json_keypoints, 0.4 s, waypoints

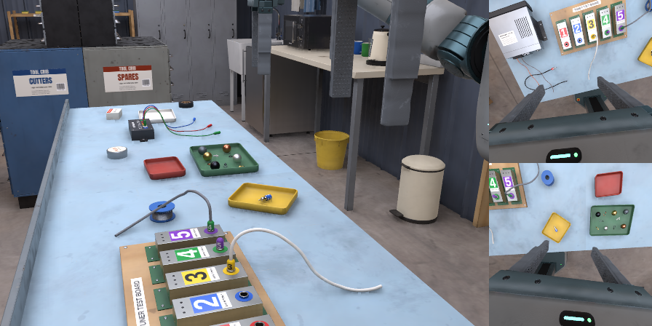R 524 -296 286, 1 -1 -100, -9 -100 0, 103. L 524 229 317, 0 0 -100, 0 -100 0, 128. Camera 739 696 417, -17 -93 -33, -98 18 0
{"right": {"points": [523.9, -295.1, 405.6, 530.2, -234.5, 285.3, 518.8, -357.0, 285.9]}, "left": {"points": [524.1, 229.0, 437.5, 523.9, 155.1, 317.4, 524.0, 303.1, 317.5]}}

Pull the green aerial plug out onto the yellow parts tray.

{"right": {"points": [576.1, -188.0, 350.5, 601.0, -144.4, 230.1, 556.1, -236.0, 230.9]}, "left": {"points": [524.7, 230.2, 436.9, 524.5, 156.2, 317.0, 524.6, 304.2, 316.9]}}
